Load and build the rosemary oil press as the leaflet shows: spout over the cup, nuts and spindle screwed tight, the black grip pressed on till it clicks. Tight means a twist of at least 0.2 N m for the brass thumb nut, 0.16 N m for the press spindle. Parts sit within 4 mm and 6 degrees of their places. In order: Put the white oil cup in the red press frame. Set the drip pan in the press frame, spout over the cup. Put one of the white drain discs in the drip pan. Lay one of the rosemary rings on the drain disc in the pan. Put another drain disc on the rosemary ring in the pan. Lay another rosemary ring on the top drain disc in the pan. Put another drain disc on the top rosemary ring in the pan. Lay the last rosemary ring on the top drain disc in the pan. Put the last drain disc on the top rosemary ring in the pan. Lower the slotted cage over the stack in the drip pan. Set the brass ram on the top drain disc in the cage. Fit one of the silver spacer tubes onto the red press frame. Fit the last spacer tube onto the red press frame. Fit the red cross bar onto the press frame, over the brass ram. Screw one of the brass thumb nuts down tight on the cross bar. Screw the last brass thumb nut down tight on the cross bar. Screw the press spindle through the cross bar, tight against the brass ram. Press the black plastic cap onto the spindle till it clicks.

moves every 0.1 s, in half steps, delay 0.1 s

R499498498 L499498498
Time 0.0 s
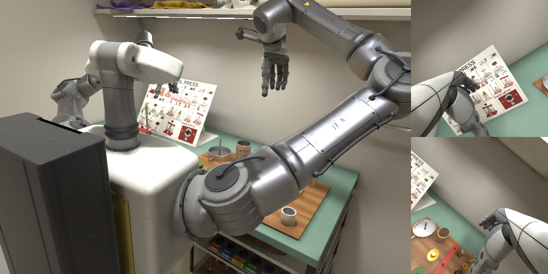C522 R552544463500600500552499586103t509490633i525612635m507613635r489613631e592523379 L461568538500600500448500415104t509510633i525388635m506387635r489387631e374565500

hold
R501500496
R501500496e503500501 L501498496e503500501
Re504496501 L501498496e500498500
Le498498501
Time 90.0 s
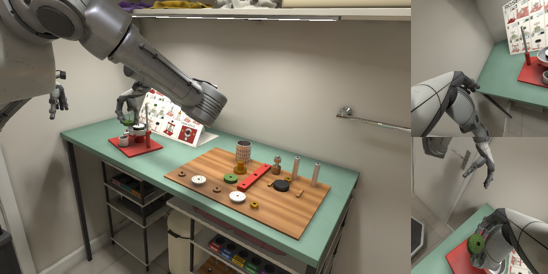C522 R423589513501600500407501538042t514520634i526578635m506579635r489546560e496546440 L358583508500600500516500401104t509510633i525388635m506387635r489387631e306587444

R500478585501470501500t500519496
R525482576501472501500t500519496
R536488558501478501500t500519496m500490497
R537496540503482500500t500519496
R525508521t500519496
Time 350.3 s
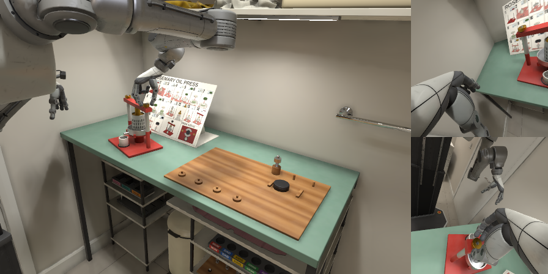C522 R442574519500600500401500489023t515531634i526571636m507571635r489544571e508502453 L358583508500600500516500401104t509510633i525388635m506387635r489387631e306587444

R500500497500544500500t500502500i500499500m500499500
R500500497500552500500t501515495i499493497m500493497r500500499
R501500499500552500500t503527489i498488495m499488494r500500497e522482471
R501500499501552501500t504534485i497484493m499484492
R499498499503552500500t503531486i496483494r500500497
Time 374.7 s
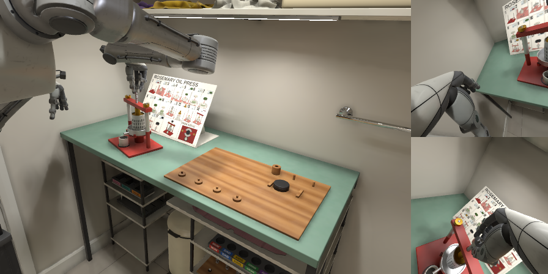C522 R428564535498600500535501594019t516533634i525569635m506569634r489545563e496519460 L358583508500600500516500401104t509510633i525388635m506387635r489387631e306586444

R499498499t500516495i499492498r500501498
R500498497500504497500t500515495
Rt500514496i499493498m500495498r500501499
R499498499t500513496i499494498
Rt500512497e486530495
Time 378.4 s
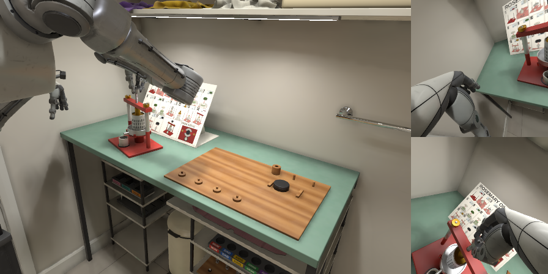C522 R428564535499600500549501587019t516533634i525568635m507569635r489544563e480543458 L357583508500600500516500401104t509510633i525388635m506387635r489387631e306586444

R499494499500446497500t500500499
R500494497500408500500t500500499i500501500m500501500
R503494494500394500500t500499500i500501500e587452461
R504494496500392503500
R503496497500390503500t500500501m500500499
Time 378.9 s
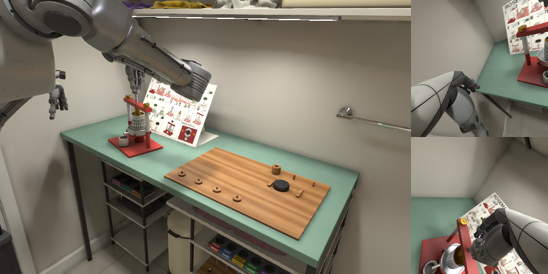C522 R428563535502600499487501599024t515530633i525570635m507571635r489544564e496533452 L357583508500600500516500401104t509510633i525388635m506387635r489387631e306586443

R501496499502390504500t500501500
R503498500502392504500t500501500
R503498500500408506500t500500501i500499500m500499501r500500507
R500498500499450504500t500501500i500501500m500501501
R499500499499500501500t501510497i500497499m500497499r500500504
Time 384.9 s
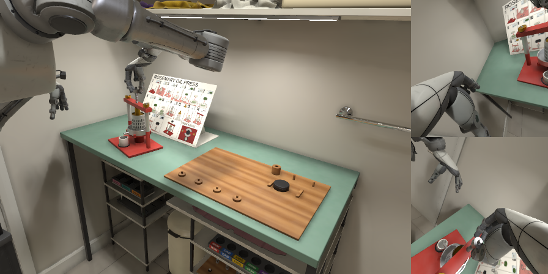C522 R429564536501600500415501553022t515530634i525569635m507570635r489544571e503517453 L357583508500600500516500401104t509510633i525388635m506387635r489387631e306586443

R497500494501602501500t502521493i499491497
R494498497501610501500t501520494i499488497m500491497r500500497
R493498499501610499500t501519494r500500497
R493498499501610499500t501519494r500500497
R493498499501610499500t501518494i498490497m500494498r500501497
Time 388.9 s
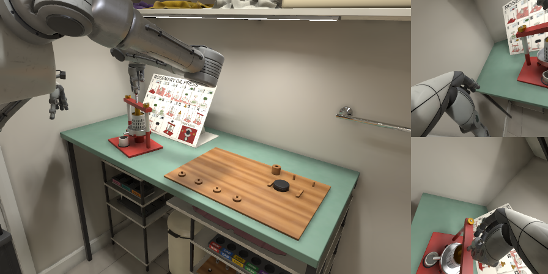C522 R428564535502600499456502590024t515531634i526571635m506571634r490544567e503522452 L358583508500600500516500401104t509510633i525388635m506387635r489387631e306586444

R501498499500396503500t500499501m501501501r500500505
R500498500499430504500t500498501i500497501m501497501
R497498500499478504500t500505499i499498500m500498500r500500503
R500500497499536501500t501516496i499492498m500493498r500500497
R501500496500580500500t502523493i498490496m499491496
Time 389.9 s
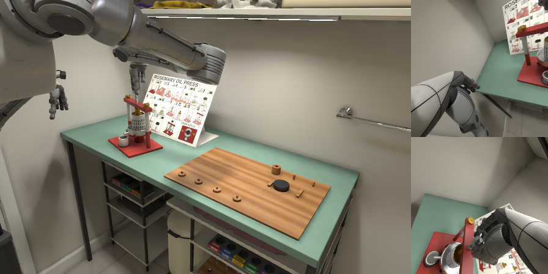C522 R429565535499600499493501600019t516533634i526569635m507568634r490544565e496530454 L358583508500600500516500401104t509510633i525388635m506387635r489387631e306586443

R496498499503606497500t501513496i499492498m500495498r500501497
R496498499501574496500t500512497i499494498m500496499r500501497e435522540
R496498499500532497500t500510498i499495499m500497499
Rt500509498r499501498
Rt500509498i499496499m500497499
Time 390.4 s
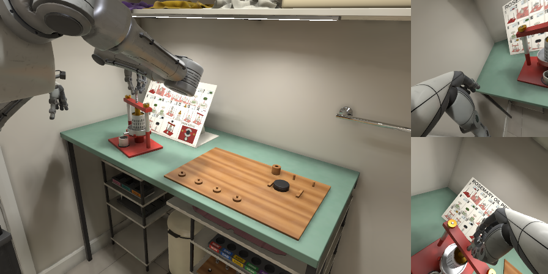C522 R429565535499600500553500585020t516532634i526569636m507568635r490545561e484536461 L357583508500600500516500401104t509510633i525388635m506387635r489387631e306586444

Rt500507498i499497499m500498499r500501499
R497498500500498497500t500503499i500499499m500499499r501500500
R497496500501490499500t500499500i501500500m500500499r501499501
R497496500500458500500i500501500m500501500
R499496499499420501500
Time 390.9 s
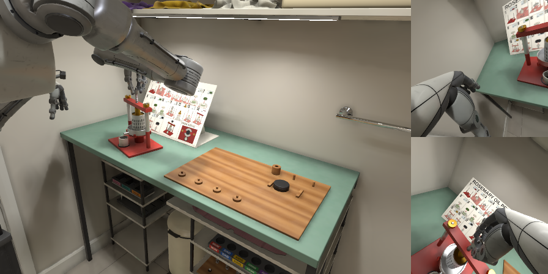C522 R428565536500600500547500588022t515531634i526569635m507569635r490545561e487534459 L357583508500600500516500401104t509510633i525388635m506387635r489387631e306586443

R501494496499398501500t500499500i500502500m500501500
R504492496501392501500t500499500i500503500m500502500e577444460
R503494497502390504500t500498500
R501496499502390504500t500499500
R501498499502394504500r500499503
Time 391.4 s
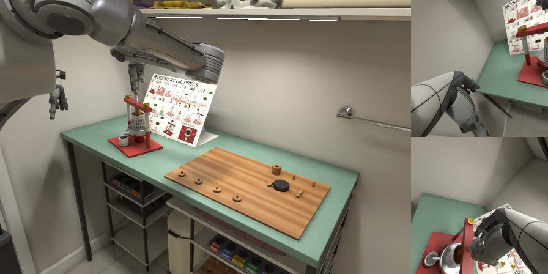C522 R428565535502600499456501590027t515529634i526573635m507572635r490545561e503519452 L358583508500600500516500401104t509510633i525388635m506387635r489387631e306586443

R503498500500398503500t500502500i500499500r499499510
R500498500500430503500t501504500i500495500m500497501
R497496500499474504500t500505499i499498500m500499500
R500500497499528501500t501512497i499495499m500495499r500500499
R500500497500574500500t502518495i499494498m500493497r500500497e506542476
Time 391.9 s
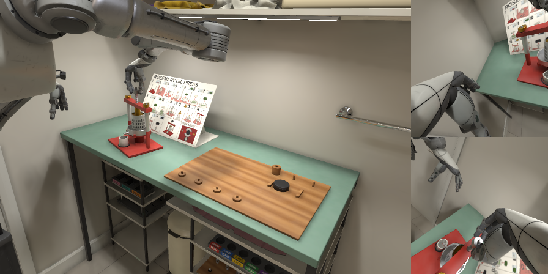C522 R429565536501600500414501551023t515531634i525570636m507570635r489544571e504510455 L358583508500600500516500401104t509510633i525388635m506387635r489387631e306586443

R497500494500600500500t501517495i499493497
R496500496501608501500t501517495i499491497r500500497
R493498499503608500500t501515495r500500497
R493498499501608499500t501515495
R494498500500610497500t501515495r500501497
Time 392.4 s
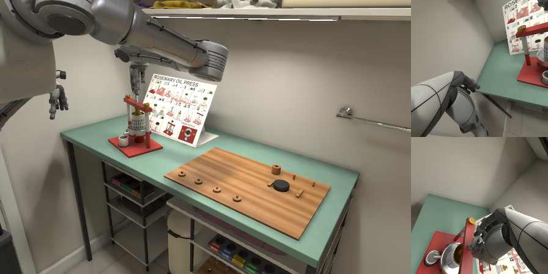C522 R429565535499600499488501599019t516534634i526570635m507569635r489544566e497528454 L358583508500600500516500401104t509510633i525388635m506387635r489387631e306586443

R494498500500610497500t501515496i498492498e414542553
R494496500503582497500t500507498i499497499m500498499r500500499
R496496502501534496500t500501500i500501500m500501500r500499502
R497494500500476497500t500500499
R499494499500426500500t500500499i501501500m500501500
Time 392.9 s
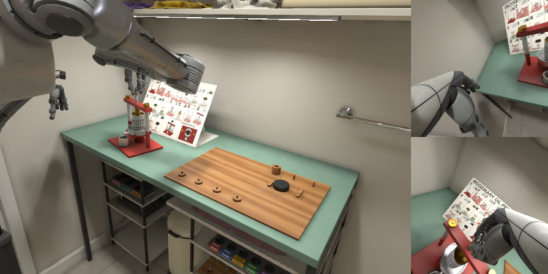C522 R428565535500600500549501587022t515532634i526570635m507569635r489544565e487533460 L357583508500600500516500401104t509510633i525388635m506387635r489387631e306586444

R501494499500400500500i500502500m500501500e581450458
R503492497501392501500t500501500i500501500
R503492497500390503500i500499500
R501496499502390504500i500499500
R500498500502392504500
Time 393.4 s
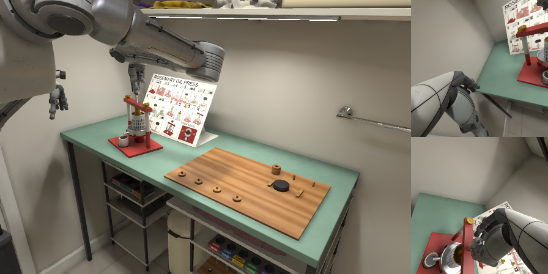C522 R428565535502600499460502591023t515531634i526571635m507571635r489543566e503518453 L358583508500600500516500401104t509510633i525388635m506387635r489387631e306586443

R501498501500396503500
R500496500502422504500t500499501i500498501m500498501r500500506
R497496500t500503500i499499500m500499500
R497500497499518501500t501512497i499495499m500495498r500501502e498532490
R498502496497568500500t502521493i498492497m499492496r500500497e501566473
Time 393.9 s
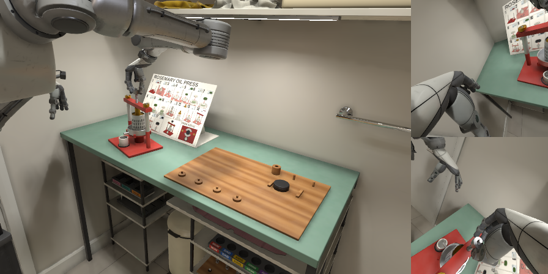C522 R429565536500600500414500550023t515530634i526570635m507570635r489543571e504510455 L357583508500600500516500401104t509510633i525388635m506387635r489387631e306586443

R498500496500598500500t502520493
R496500496501608499500t502520494i499490497m500492498r500500497
R494500497501610499500t501520494i499488497r500500497
R494500500501610499500t501520494r500501497
R494500500501612499500t501519494i498489497r500501497e432548540
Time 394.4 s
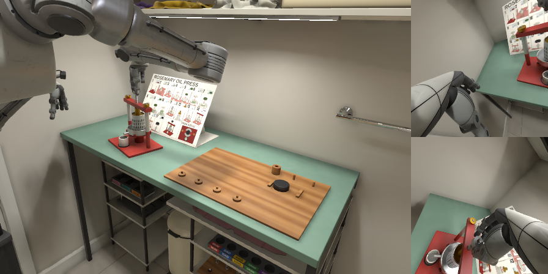C522 R429565535500600499486501599018t516533634i526569635m507567634r489544566e497529453 L358583508500600500516500401104t509510633i525388635m506387635r489387631e306586443

R494500500501610499500t501517495i498492498m500495498r500501497
R496498499501586496500t501515496i498494498m500496498r500501497e429524546
R496498499500544497500t500513497i499495499m500497499
R497498500500512497500t500511497i499496499m500498499r500501498
Rt500510497r500501499
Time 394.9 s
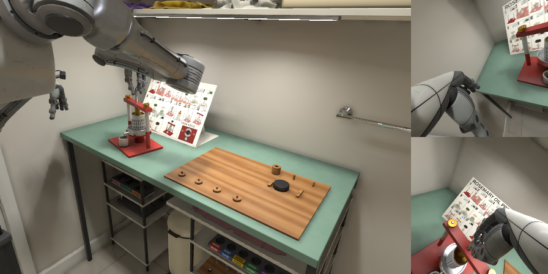C522 R429565535499600500553500585019t516532634i526569635m507568634r489545561e485535461 L357583508500600500516500401104t509510633i525388635m506387635r489387631e306586444

Rt500509497m500498499r500501499
R500498497500500500500t500509498
Rt500509498
Rt500509498
Rt500509498
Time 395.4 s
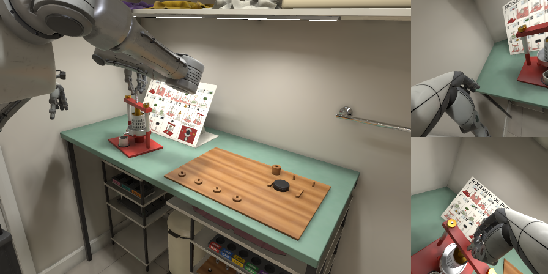C522 R429565535500600500553500585020t516532634i526569635m507568634r489546560e485534461 L357583508500600500516500401104t509510633i525388635m506387635r489387631e306586444

R500498497t500509498
Rt500509498
Rt500509498
Rt500509498
Rt500506499i499497499m500499500
R499498499500496500500t500502500i500499500
R497498500500484500500t500499500i500501500m500501500
R497496500500446500500
R499496499500410500500t500499500i500501500m500501500
R500494497501394501500i500502500m500501500e579448457
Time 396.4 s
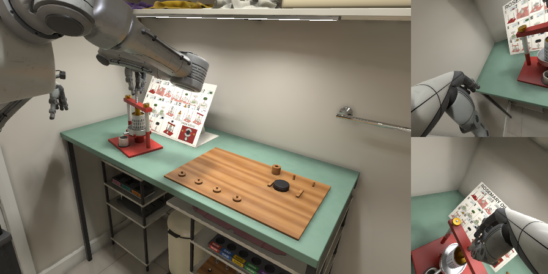C522 R428565536501600499519501598024t515530635i526570635m507570635r489546560e493531457 L357583508500600500516500401104t509510633i525388635m506387635r489387631e306586444

R503494497500392503500t500499500
R503494497500390503500t500500499
R501496499502392504500
R501498499500394506500r500500501
R501500499499404504500t500501500i500498500m500499500r500497511
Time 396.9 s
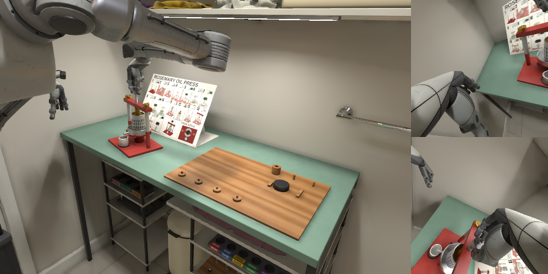C522 R428565535502600500435501576025t515530634i526572635m507571635r489546560e504516453 L358583508500600500516500401104t509510633i525388635m506387635r489387631e306586443

R500498500502442504500t500500501i500499500m500501500
R497498497500490503500t500506499i500497499m500498499r500498507e497510500
R498500496499546501500t501515496i499493498m500493498r500501499e500550483
R498502496497586500500t502523493i498489497m499489497r500500497e498574473
R497500497500606500500t502521493r500500497
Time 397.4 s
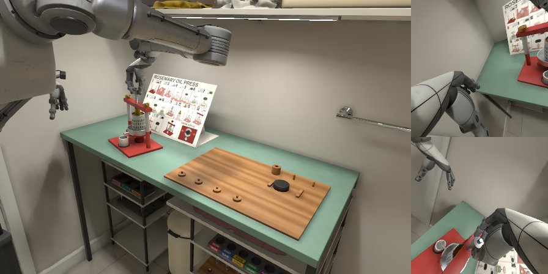C522 R429566536500600499432501574019t516533634i526569635m507568634r489544568e504516452 L358583508500600500516500401104t509510633i525388635m506387635r489387631e306587444

R496500496501610499500t502520494i498489497r500500497
R496500499501610499500t501520494m500491497r500500497
R496500499501610499500t501518494i499489497m500492497r500501497
R496500499500610497500t501517494i499491497m500494497r500501497e425536547
R496498499501602496500t500512496i499494498m500496498r500500498
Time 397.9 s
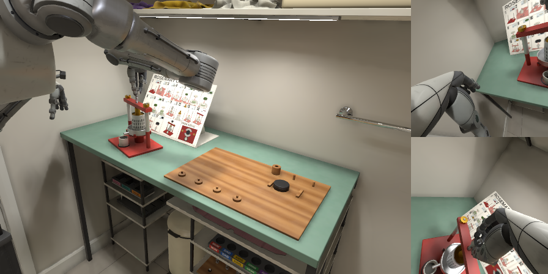C522 R429566535498600499526501596019t516533634i526569635m506567634r489545564e491532457 L358582508500600500516500401104t509510633i525388635m506387635r489387631e306587444

R496498499501562496500t500504499i499498499m500498499r500499501
R496496499500512497500t500501500i500501500m500500501
R499496499499454499500t500500501i500501500m500501500e539474488
R500494497500412500500t500500499i500501500
R501492496501394501500t500500499i500502500m500501499
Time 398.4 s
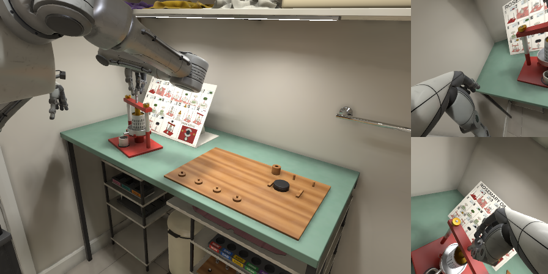C522 R428565536500600499521501598023t515530634i525570635m506569635r489544565e493530457 L357583508500600500516500401104t509510633i525388635m506387635r489387631e306587444

R503492497501392501500t500500499e570442461
R501496499500390503500i500501500e556432476
R501498499500390503500
R501500499500394503500i500499500
R500498500500402503500t500500501i500501501m501502501r500500507
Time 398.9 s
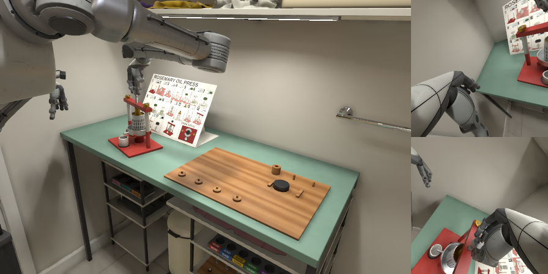C522 R429566535502600500429502570024t515530634i525571635m506570634r489544565e505513454 L358583508500600500516500401104t509510633i525388635m506387635r489387631e306586444

R499498499500438506500t500503501i500497501
R499498499500486506500t500506499i500498500m500498500r500500505
R500500497499540501500t501515496i499493498m500492498r500501498e502546480
R498500496499584499500t502521493i499491497m500489496r500500497
R496500496500604500500t501518494i499491497m500492497r500500497e487580479
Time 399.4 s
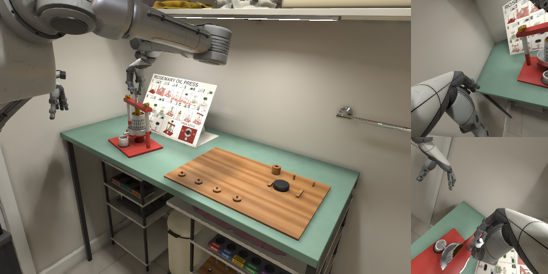C522 R429566536500600499425501566020t516533634i525570635m507568635r489544569e505512454 L358583508500600500516500401104t509510633i525388635m506387635r489387631e306586444

R494500497501608499500t501518495i499490497m500492497r500500497
R494500497501610499500t501517495r500500497
R494498500501610499500t501517495r500501497
R494498500501610499500t501516495i498492498m499493498r500501497e428538547
R494498500500604497500t501514496i499493498m499494498r500501497
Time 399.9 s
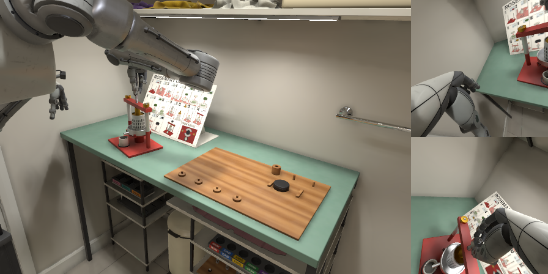C522 R429566535499600499524501597019t516533634i526569635m507567634r489545564e492532457 L358583508500600500516500401104t509510633i525388635m506387635r489387631e306587444

R496498499501570496500t501513496i499494498m499495498r500501497
R496498499501528496500t501512497i499495499m500496499r500501497
Rt501511497m500497499r500501498
Rt501511497r500501499
R500498497500500500500t500510497
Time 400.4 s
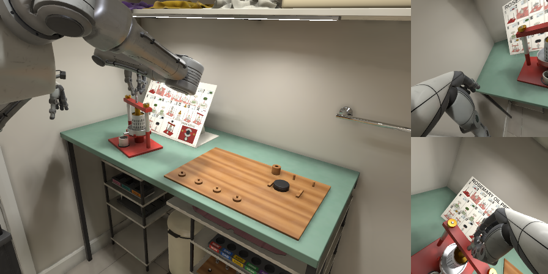C522 R429566535500600500553500585019t516533634i525569635m506568635r489546560e484535461 L358583508500600500516500401104t509510633i525388635m506387635r489387631e306587444

Rt500510497
Rt500510497
Rt500510497
R500498497t500510497
Rt500510497
Rt500510497
Rt500510498
Rt500510498
R499498499500498500500t500505499i500497499m500498499
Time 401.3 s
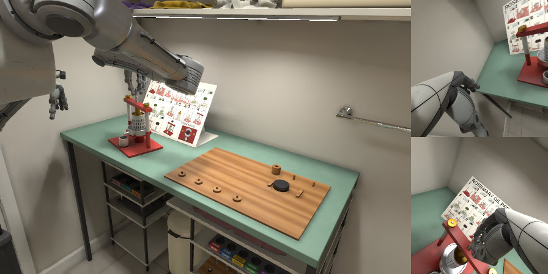C522 R429566535500600500553500585019t516532634i525569635m506568635r489546560e484535461 L357583508500600500516500401104t509510633i525388635m506387635r489387631e306587444

R497498500500494500500t500500499i500499500m500499500
R497496500500470500500t500499500i500501500m500501500
R497494500500430500500
R500494497500402500500t500499500i500502500m500501500e577456460
R503492497500392503500m500501500
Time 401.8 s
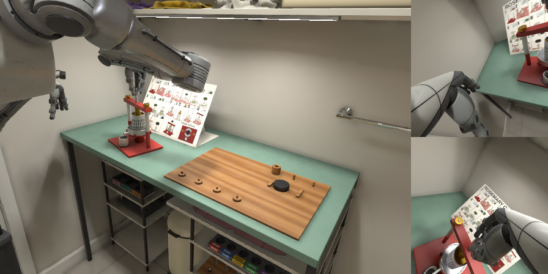C522 R428566536501600499511501599024t515530634i525570636m506569635r489546560e494530456 L357583508500600500516500401104t509510633i525388635m506387635r489387631e306587444

R503494497500390503500
R503496497500390503500
R501498499500394506500
R501500499499396504500t500501500i500501500m500501500r500499501
R500498500502418504500t500502500i500497500m501498500r500497511
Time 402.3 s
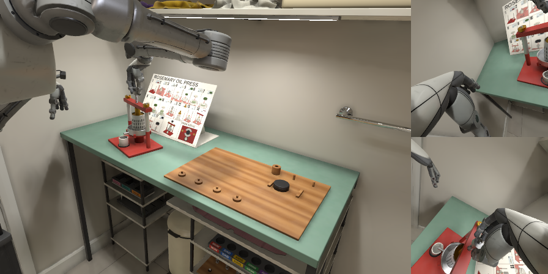C522 R429566535502600499429502570025t515530634i525572636m506570635r489546560e504516453 L358583508500600500516500401104t509510633i525388635m506387635r489387631e306587444

Ri500498500m501499500
R498500496499512501500t501509498i499494498m500495498r500499506e498524493
R498502496497564500500t501517495i499492497m499493497r500501498e501558476
R498502496500596500500t502521493i499490497m499491496r500500497
R498500496503608500500t502520493i499490497r500500497
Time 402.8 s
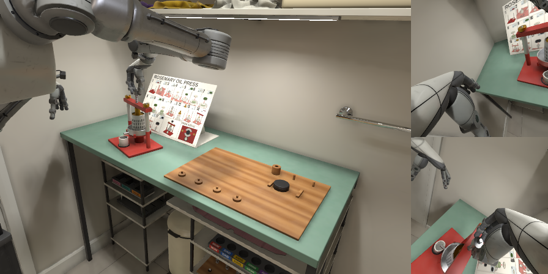C522 R429566536501600499439501579019t516533633i526569635m506568634r489544568e504519452 L358583508500600500516500401104t509510633i525388635m506387635r489387631e306587444

R497500497501610499500t501520494i498489497m500491497r500500497
R493500499501610499500t501519494
R494500500501610499500t501519494r500501497e429552540
R496500499501610499500t501519494i499490497m500493497r500501497e421534552
R496498499500588497500t500511497i499495498m500496498r500500499
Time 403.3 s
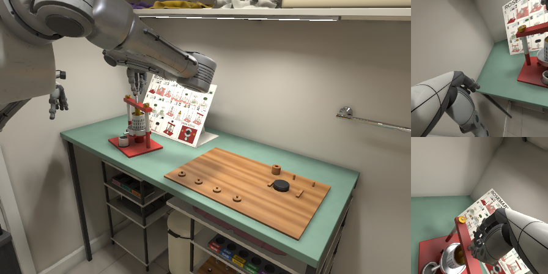C522 R429566535499600500534501594018t516533634i525568635m506567634r489545563e490534458 L358583508500600500516500401104t509510633i525388635m506387635r489387631e306587444

Rt500501500i500499500m500499500r500499502
R497496500500488497500t500499500i500501500m500501500
R499494499501436499500i500501500
R500494497500404500500i500502500m500501500e575454461
R501494496499392501500t500501500
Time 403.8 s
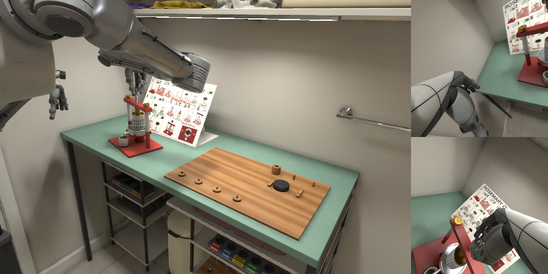C522 R428566536501600499512501599023t515530634i526570635m506569635r489544565e494530456 L357583508500600500516500401104t509510633i525388635m506387635r489387631e306587444

R501494496500392503500t500501499i500501500
R501496499502392504500m500500499
R501498499502392504500
R501500499500394503500
R500498500500414503500t499497501i500499501m501502501r500500506
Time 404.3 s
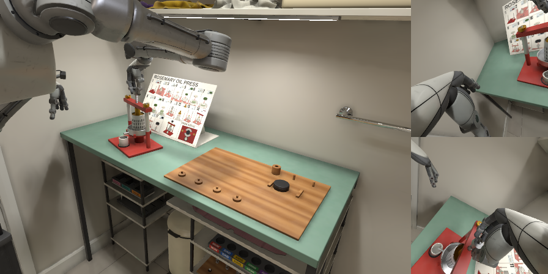C522 R429566535502600500423501564023t515531633i526571635m506570634r489544565e505512454 L358583508500600500516500401104t509510633i525388635m506387635r489387631e306587444

R499498499499458504500t500500501i500500501m501501501
R497500497497508503500t500509498i499496499m500497499r500500503e498518496
R500500494499560501500t502520495i499491497m499491497r500500497e502556477
R500500494500594500500t502522493i499489496m499489496
R497498494501606499500t502520494r500500497e480580484
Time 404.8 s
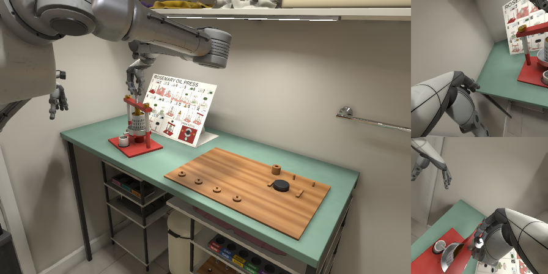C522 R429566536500600499437501578019t516533633i526570635m506568634r489544568e504518452 L358583508500600500516500401104t509510633i525388635m506387635r489387631e306587444

R494498497501610499500t501519494i498488496r500500497
R493498499501612499500t501519494
R493498499501610499500t501519494r500501497e435548537
R494498500501610499500t501519494i498489497m500493498r500501497e424530552
R494498500501594496500t501518494r500501497
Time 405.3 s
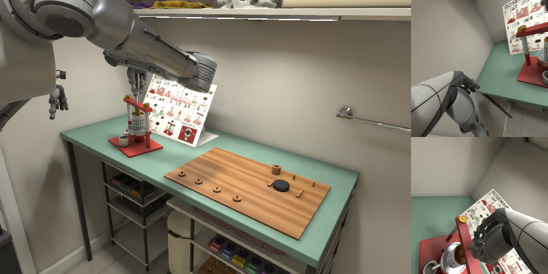C522 R429566535498600499532501595018t516533634i526569635m506566634r489545563e490533458 L358582508500600500516500401104t509510633i525388635m506387635r489387631e306587444

R496498499501552496500t501518494i498490497m501494498
Rt501516495i499491497m501495498r500501498
R497498500t500515496i499492498
Rt500514496m500496498r500502499
R500498497500500500500t500514496
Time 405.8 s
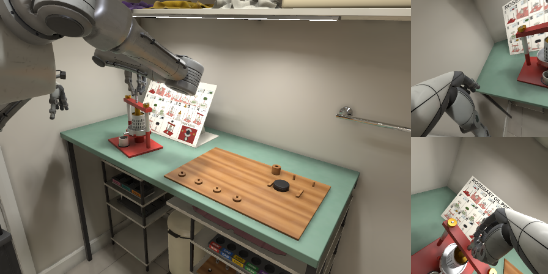C522 R429566535500600500553500585019t516532634i526569635m507567634r489546560e484535461 L358583508500600500516500401104t509510633i525388635m506387635r489387631e306587444

Rt500514496
Rt500514496
Rt500514496
Rt500514496
R500498497t500514496
Rt500514496
Rt500514496
Rt500514496
R499498499500498500500t500508498i499495499m500497499
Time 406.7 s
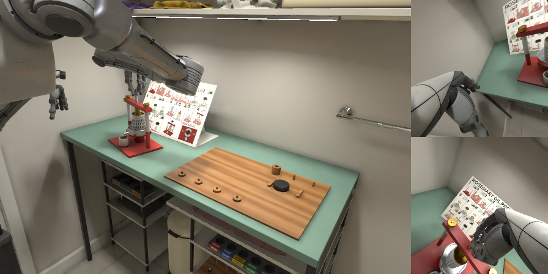C522 R429566535500600500553500585019t516533634i526569635m507567634r489547560e485536461 L357583508500600500516500401104t509510633i525388635m506387635r489387631e306587444

R497496500500496500500t500501500i500499500m500499500
R496496502500478500500t500499500i500501500m500501500
R497496500500438500500
R499494499500406500500t500500499i500501500m500501500
R501492496500392503500t500500499i500502500m500501500e579448457
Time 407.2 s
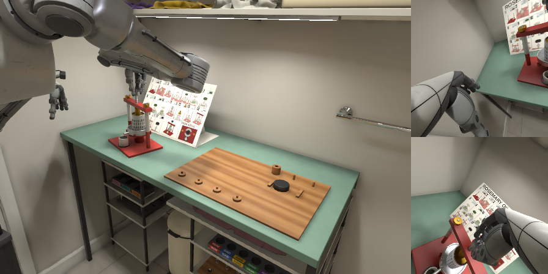C522 R428566536501600499524501597023t515530634i526570635m506569635r489547560e489533459 L357583508500600500516500401104t509510633i525388635m506387635r489387631e306587444

R501494496500390503500e570436467
R503496497502390504500m500500499
R501498499502392504500
R501498499500396503500
R500498500500410503500t500499501i500497500m500502501r500496511
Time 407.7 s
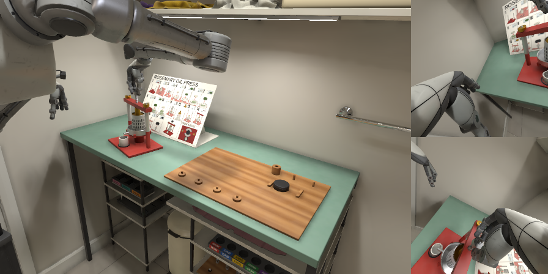C522 R429566535502600500425502566024t515530633i526572635m506570634r489547560e505512454 L358583508500600500516500401104t509510633i525388635m506387635r489387631e306587444

R499498499499452504500t500502501
R497500497499502504500e497516497
R498500496499554501500t500501500e501558476
R500500494500592500500t501509498i499495499m500495499r500501499
R498500496501608499500t501517495i498491497m500491497r500500497
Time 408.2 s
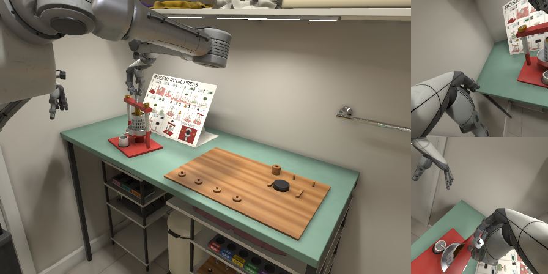C522 R429567535500600499436501577022t515531634i526569636m506571635r489543571e504518452 L358583508500600500516500401104t509510633i525388635m506387635r489387631e306587444

R497500500501610499500t502521493i498488496m500490496
R497500500501610499500t501517494r500500497
R497500500501610499500t501518494i498488496m500491497r500500497
R497498500500610497500t501518495i498489497r500500497e422536550
R499498499500596497500t501512497i499493498m500495498r500500499
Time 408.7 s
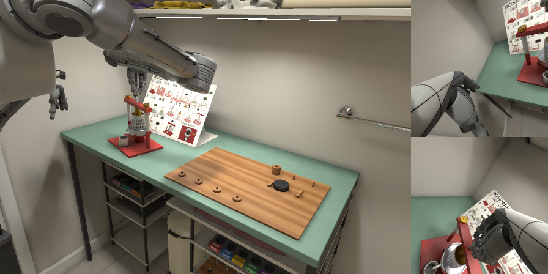C522 R428567535499600499520501598018t516533633i526567635m507569634r489543566e494532454 L357583508500600500516500401104t509510633i525388635m506387635r489387631e306587444

R499496499501552496500t500503499i500499499m500499499r500500501
R500496497501500496500t500501500i500501500m500501500r500500502
R500496497500446497500t500500499i500502500m500501500e548472482
R501494499500410500500m500501500
R503492497499394501500i500501500
